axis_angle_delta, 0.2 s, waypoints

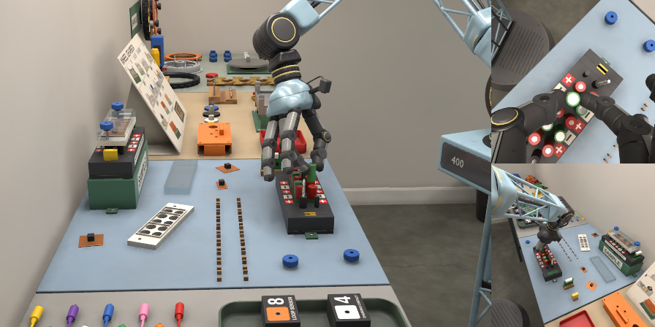R 450 -187 115, -7 48 -87, 94 32 10, 14, tips 0 -20 176, 30 98 175, 0 17 178, -30 95 177. Camera 1044 862 558, -37 -86 -35, -92 39 0

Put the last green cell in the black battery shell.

position: 0.0 0.0 -0.6; rotation: -0.64 -0.76 -0.10 0.3; gripper: 0.1; thumb: 0.0 0.5 -0.2; index: 0.0 -0.3 0.2; middle: 0.0 -0.8 -0.4; ring: 0.0 0.0 0.0
